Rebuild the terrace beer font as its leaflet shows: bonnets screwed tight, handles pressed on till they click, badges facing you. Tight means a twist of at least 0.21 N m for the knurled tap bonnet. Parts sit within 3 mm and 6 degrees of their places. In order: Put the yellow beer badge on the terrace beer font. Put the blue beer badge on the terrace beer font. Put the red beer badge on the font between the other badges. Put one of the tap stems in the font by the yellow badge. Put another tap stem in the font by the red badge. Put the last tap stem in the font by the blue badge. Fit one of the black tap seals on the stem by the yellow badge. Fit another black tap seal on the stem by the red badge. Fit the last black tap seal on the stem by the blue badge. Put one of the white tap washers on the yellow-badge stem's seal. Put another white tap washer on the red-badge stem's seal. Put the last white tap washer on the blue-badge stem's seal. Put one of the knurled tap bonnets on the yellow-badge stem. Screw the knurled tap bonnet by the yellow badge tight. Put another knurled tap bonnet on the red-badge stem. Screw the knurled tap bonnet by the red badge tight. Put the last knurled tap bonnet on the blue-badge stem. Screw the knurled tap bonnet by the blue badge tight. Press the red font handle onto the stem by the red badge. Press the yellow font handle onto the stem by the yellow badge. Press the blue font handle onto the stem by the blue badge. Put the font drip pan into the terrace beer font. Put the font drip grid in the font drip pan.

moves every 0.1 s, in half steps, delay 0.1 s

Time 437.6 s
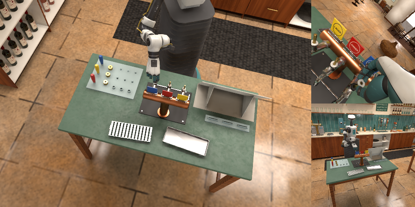C563 R518820462502600496501496400014t515532624i524560625m506561625r490541561l478540555e500818551

R501510503t500507498i499496499m500497499r500500499
R501510503t501509498r500501498l501501498
R502508501r500501497
R502508501t500508498
R501508503t500506499r500501498l500501498
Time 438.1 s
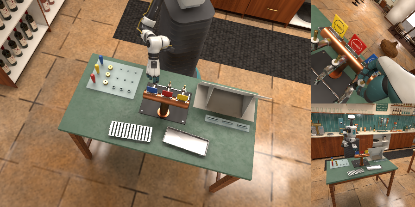C563 R518823462502600496501496400013t515533624i524561626m506561625r490542558l479541553e500820553

R503508503t500505499m500498499l500500499
R503508503t500504499i500497499r499500500l500500501
R502508501t500503499i500498499m500499500r500499502l500499502
R502508501r500499503l500499503
R502508501t500502499i500499500r500499503
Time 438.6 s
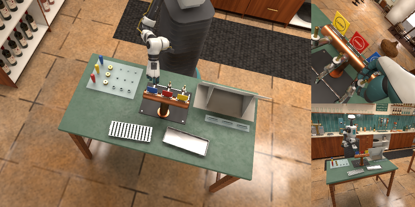C563 R518826462502600496501496400014t515532624i524560625m506561625r490542559l478541554e500821555

R501508503t500504499r500499503l501499502
R501504503t500505499i499497499m500498499r500499501
hold
Rt500504499r500500499l500501499
hold
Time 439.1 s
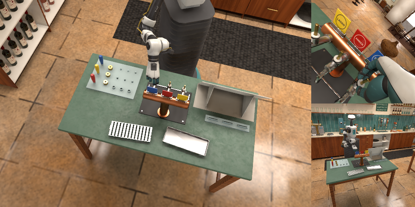C563 R518828462502600496501496400014t515532624i524560625m506561625r490541561l479540555e500821555

Rt500505499
Rt500506498m500498499
R504498501t500507498r500501499l500500499
Rr500501498
Rt501507498i499496499m500497499l500500498
Rt501508498m500496499r500501498l500501498
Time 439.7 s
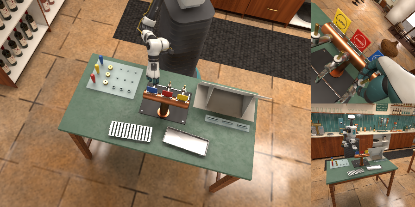C563 R518828462502600496501496400013t514532624i524560625m506561625r490542559l478540554e501821555

Rr500501498
Rr499501498
hold
Rt501505499m500497499r500500499l500500499
Rt500502500i500499500m500499500l501500500
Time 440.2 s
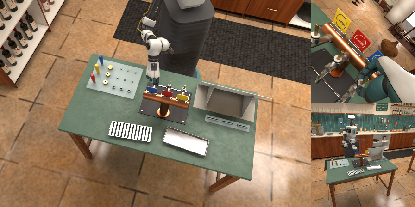C563 R518828462502600496501496400013t515533624i524560625m507561625r490543557l478541552e501821555

Rt500499500i500501500m500501500r501500501l500500501
Rt500497500i500503500m500503500r500500501l500500501
Rt500495500i500505500m500505500
Rt500486500i500515500m500515500r500498503l501498502
Rt500489500i500512500m500512500r500498504l500499503
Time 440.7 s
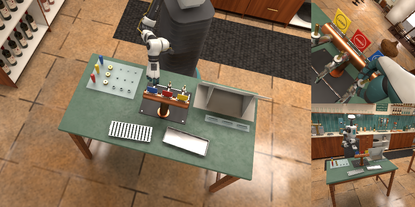C563 R518828462502600496501496400021t515528624i524564625m507565625r490543558l478541552e501821555

Rr500499502l501498505
Rm500502500r500500502
Rr500500502l501499504
R502494501l500500502
R502480501r500500502l500500502
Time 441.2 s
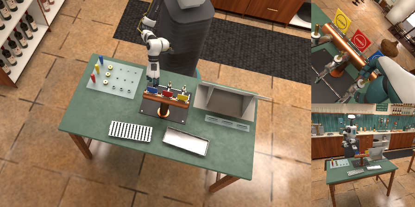C563 R518828462502600496501496400042t515518624i524575625m507576625r490541562l479539558e501821555

R502462501r500500502
R502446501
R499436502r500500502
R479440499500496500500
R453454494502492501500r500499501
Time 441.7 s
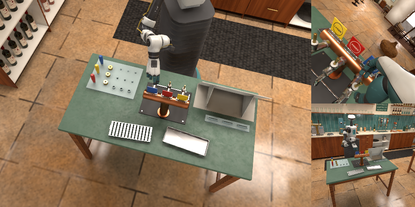C563 R518817462502600496502496400042t515518624i524575625m507576625r490541565l478539560e497816550

R420482492502488501500
R399506493503486499500
R391526496504486499500
R394534501504488499500
R399544505503488499500
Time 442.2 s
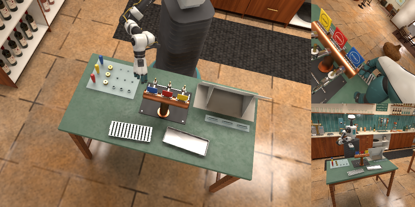C563 R494817460502600499513499401042t515518624i524575625m507576625r490540566l478539560e469794559

R399548510503488499500
R404554515502488501500
R406558521502490501500
R410562528500490500500
R414564534499492502500
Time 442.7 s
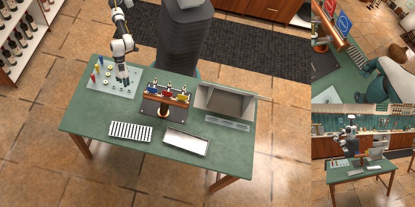C563 R468832463503600502523502403042t515518624i524575625m507576625r490540566l478539560e458776566

R420566542499492502500
R426568549499492502500
R430568556497492501500
R436570563497492501500
R441572566499494502500
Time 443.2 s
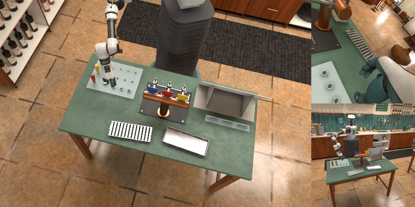C563 R447851475501600501530500405042t515518624i524575625m507576625r490540566l478539560e456772569

R451574568499494502500
R462574561499494502500
R472574550499494502500
R488558530
R499540515
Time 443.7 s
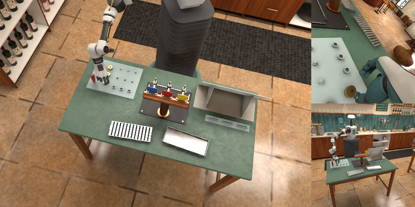C563 R435871489500600500535500406042t515518624i524575625m507576625r490540566l478539560e459786572

R503516503
hold
R504496501
hold
hold
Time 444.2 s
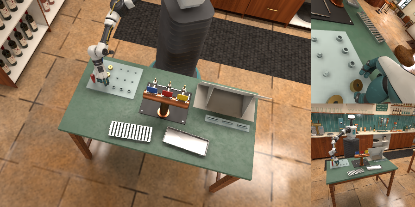C563 R435875490500600500535500406042t515518624i524575625m507576625r490540566l478539560e461789572

hold
R504494501
hold
R504492501
hold
R504494501
hold
R504496501
R503498503
R502502505
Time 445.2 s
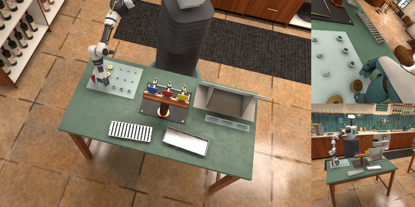C563 R435875490500600500535500406042t515518624i524575625m507576625r490540566l478539560e461789572

R501504504
R501506503
R504508501
R506508502
R504506501
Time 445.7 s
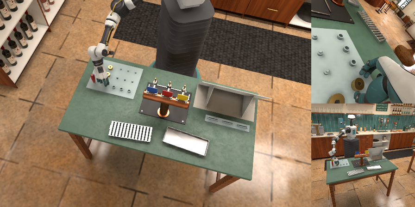C563 R435878490500600500535500406042t515518624i524575625m507576625r490540566l478539560e463792571

R504506501
R504506501
R506508502
hold
hold
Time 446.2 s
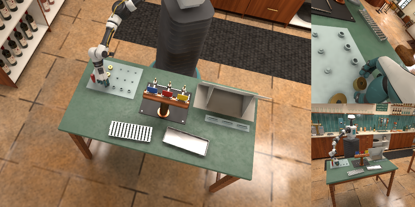C563 R435881490500600500535500406042t515518624i524575625m507576625r490540566l478539560e465795570

hold
hold
R503496503t500505500i500495500m500495500
hold
Rt500505500i500495500m500495500
R504494501t500504500i500495500m500495500
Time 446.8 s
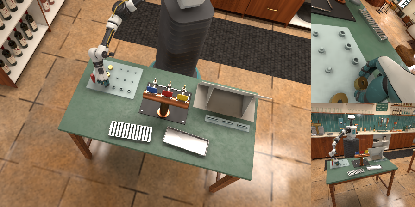C563 R435881490500600500535500406033t515523624i524570625m507571625r490540566l478539560e465794570

Rt500504500i500495500m500495500
Rt500504500i500495500m500495500
Rt500501500i500495500m500498500
Rt501504499i500498499m500498499
Rt501511497i499496498m500496498r500501498l500500498
Rt502518495i499494498m499493497r500500497l501500497
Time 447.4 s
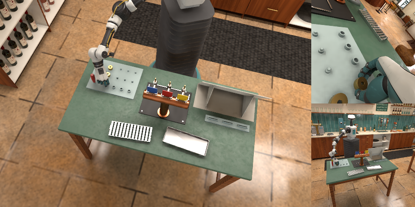C563 R435881490500600500535500406027t515525625i524566625m507567625r490540566l478539560e465794570

Ri499492498
Rm499492497r500500497l501501497
R504492501i499491498m500492497r500500497
R504478501l501500498
R507460498t501516496r500500497l500500498
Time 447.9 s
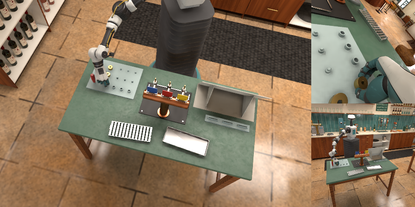C563 R435881490500600500535500406024t515527624i524566625m506566625r491540561l479540555e464793570

R519438483500502500500
R533420467500504500500r499501497l500500498
R548412453500506500500
R558410448502506501500l500501498
R563414448502506501500
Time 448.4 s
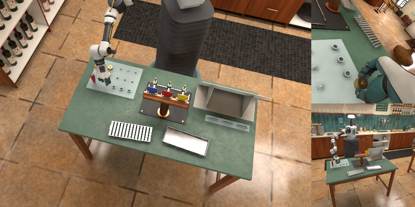C563 R442864482500600500533500405024t515527624i524566625m506566625r490541558l479540553e457777571

R564414450502506501500r500501499
R567414453502506501500
R570414456502506501500t501516496r500501499l500501499
R571418459502508501500
R574416462502508501500
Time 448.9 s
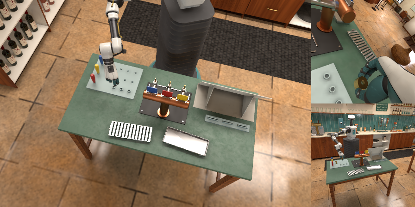C563 R459842469499600503528503404024t515527624i524566625m506566625r490542556l478541551e456770568

R578418465500508500500
R579422466500508500500
R583424467500508500500
R584426470500508500500
R586428472500510500500
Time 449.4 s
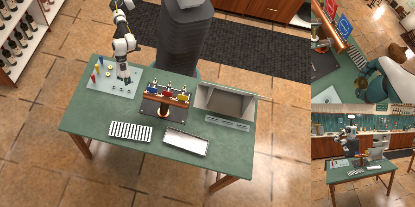C563 R479822460499600503520503402024t515527624i524565625m506566625r490542556l478542551e466789559

R591432474500510500500
R595434476500510500500
R597438476498510499500
R599444477498510499500
R601452478499512502500
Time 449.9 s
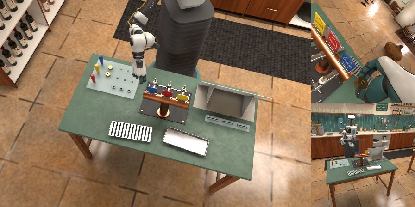C563 R503805453500600502511502401024t515527624i524565625m506566625r490542556l478542551e495804538

R603456478499512502500
R607462478497512501500
R607470478497512501500
R605476477498512499500
R599482477498512499500
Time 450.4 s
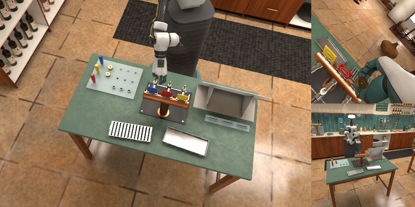C563 R530796446500600501500501400024t515527624i524565625m506566625r490542556l478542551e532803525

R590490478497510501500
R567494483499508502500
R542498489
R518498496
hold
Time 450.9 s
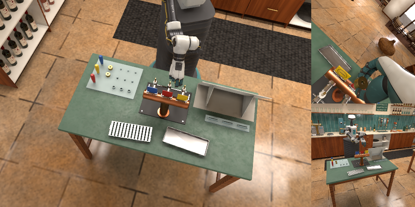C563 R548795441500600500493500400024t515527624i524565625m506566625r490542556l478542551e547799524

hold
hold
hold
R503496503500502500500
B496501505
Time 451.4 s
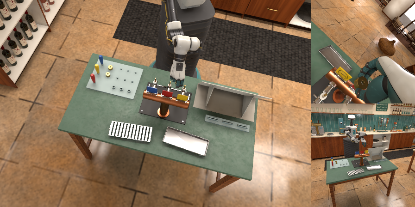C563 R548795441500600500493500400024t515527624i524565625m506566625r490542556l478542551e548799524

B484502517
Rt500516496i498491497m500493498r500501499 B472504531
B469505535
B477504525
hold
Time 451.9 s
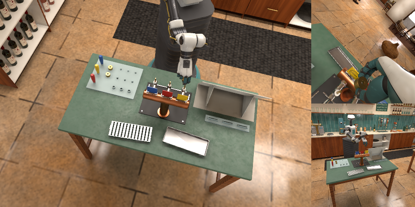C563 R561794451500600500500500400024t514527624i524565625m506566625r490543556l478542551e554799533

hold
hold
Rt503516496
hold
hold
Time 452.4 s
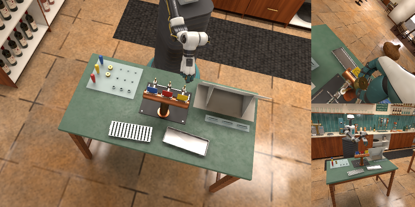C563 R562796449500600501501501400024t514527624i524565625m506566625r490543555l478542551e554799533

hold
hold
hold
R501498498
hold
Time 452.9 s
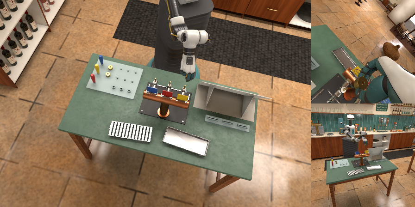C563 R562795451500600500501500400024t514527624i524565625m506566625r490543555l478542551e554799533

R502498505500490500500
R502502505500480500500
R501506504500470500500
R499508504500464500500
R499512502500462500500
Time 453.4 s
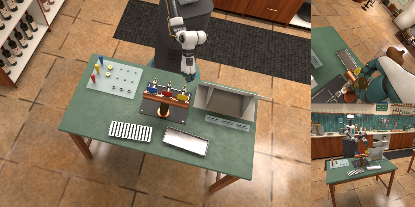C563 R562797451500600500517500402024t514527624i524565625m506566625r490543555l478542551e550800533

R501512503498460499500
R503510503498460499500
R501508503500460500500
R501508503500460500500
R501508503501460498500
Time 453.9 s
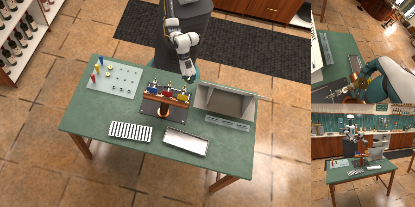C563 R562801451499600500551501414024t514527624i524565625m506566625r490543555l478542551e542800532

R499510502501462498500
R499510502498462499500
R501510503498462499500
R503510503500460500500
R501510503500460500500
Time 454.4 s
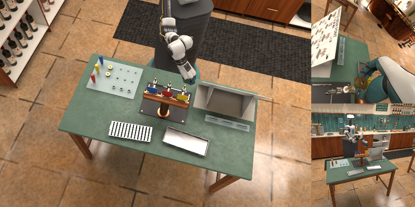C563 R562804450500600500578500437024t514527624i524565625m506566625r490543555l478542551e536798530

R501510503500460500500
R501508504500462500500
R501510504500460500500
R501510503500460500500
R501510503500462500500
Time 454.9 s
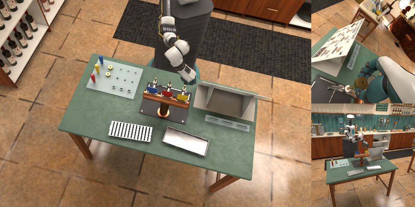C563 R562808450500600500595500469024t514527624i524565625m506566625r490543555l478542551e535791526

R501510503500466500500
R502512505501474498500
R502516505500484500500
R501520504
R501514504
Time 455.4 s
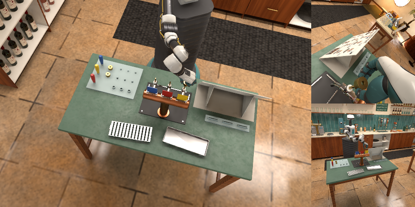C563 R562813450500600500600500493024t514527624i524565625m506566625r490543555l478542551e536787524

hold
hold
R501494503
hold
hold
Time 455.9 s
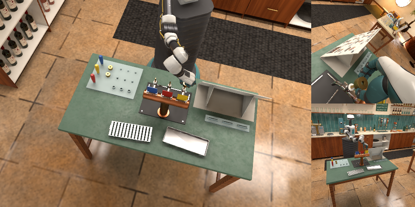C563 R562814450500600500600500493024t514527624i524565625m506566625r490543555l478542551e536787525

R501498504
R500500506
R500504506
R501506504
R501508503
R503508503
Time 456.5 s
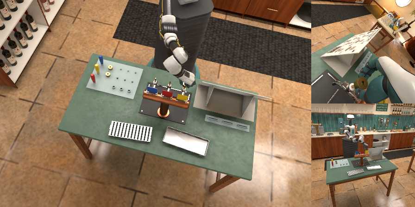C563 R561816451500600500600500493024t514527624i524565625m506566625r490543555l478542551e536789525

R503508503
R502508505
R501508504
R501506504
R501506503
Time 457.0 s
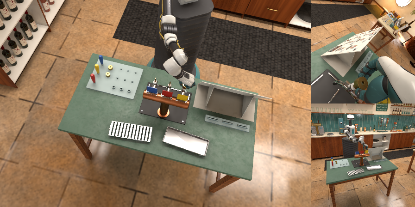C563 R562819451500600500600500493024t514527624i524565625m506566625r490543555l478542551e536790526

R501508503
R501508503
R501508504
R501506504
R501508504
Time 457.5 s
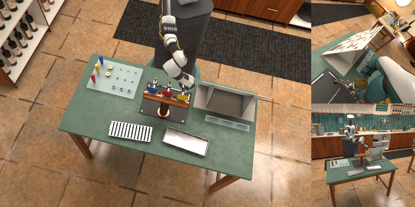C563 R561822451500600500600500493024t514527624i524565625m506566625r490543555l478542551e536791526

R501508503
R503508503
R503506503
R501508504
R501508504
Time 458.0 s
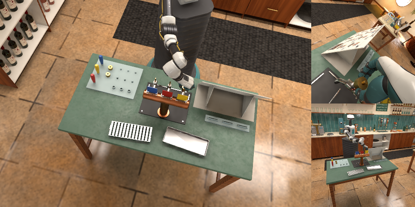C563 R562825450500600500600500493024t514527624i524565625m506566625r490543555l478542551e536792527

R501508504
R501506503
hold
hold
hold
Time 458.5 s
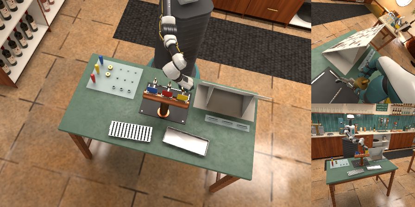C563 R561828451500600500600500493024t515526624i524565625m506566625r490543555l478542551e536792527

R501496503498508499500
R501496503498518499500
R501496503500536500500t502517495i498492498
R501496503500554500500
R503496503500574500500
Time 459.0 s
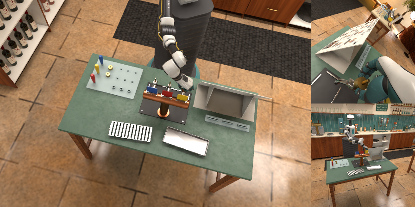C563 R561828451500600500595500469024t515527624i523565625m506566625r490543555l478542551e534800531

R503498503500588500500
R503498503500594500500
R504498501500596500500
R504498501500598500500
R504496501499600502500
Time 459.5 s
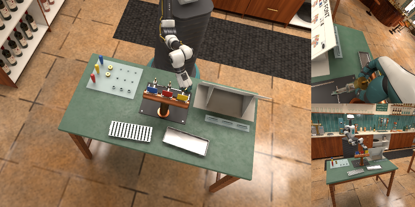C563 R562828451501600500540500408024t515526624i523565625m506566625r490543555l478542551e541814543

R504498501499598502500
R501498503499598502500
R501496503502598501500
R502498501502598501500
R502498501501598503500
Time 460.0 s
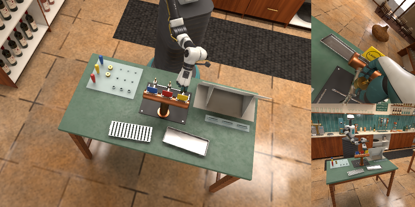C563 R562828450501600500453500412024t514526624i523565625m506566625r490543555l478542551e558811544

R503496503501594503500
R501496503501580503500
R501496503502564501500
R501496504502538501500
hold
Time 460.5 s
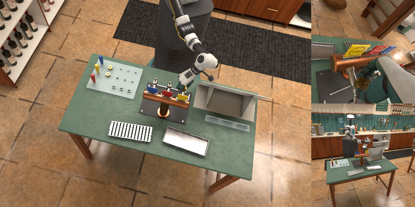C563 R562828450500600499410500457024t514527624i523565625m506566625r490543555l478542551e565798537

hold
hold
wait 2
R501498504
hold
hold
